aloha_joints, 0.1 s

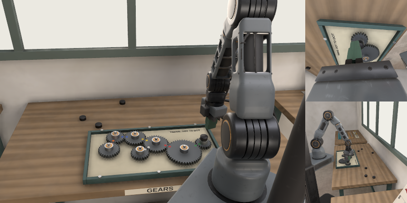R joints 53 23 132 1 25 68, 257 -261 100, 0 0 -100, -85 53 0, 0. Torso joints 578. Base. Camera -56 577 710, 50 -70 -51, -81 -59 2
[0.927, 0.397, 2.308, 0.011, 0.440, 1.192, 0.00, 0.578, 0.000, 0.000, 0.000]

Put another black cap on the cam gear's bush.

[1.069, 0.473, 2.152, 0.008, 0.519, 1.055, 0.43, 0.579, 0.000, 0.000, 0.000]
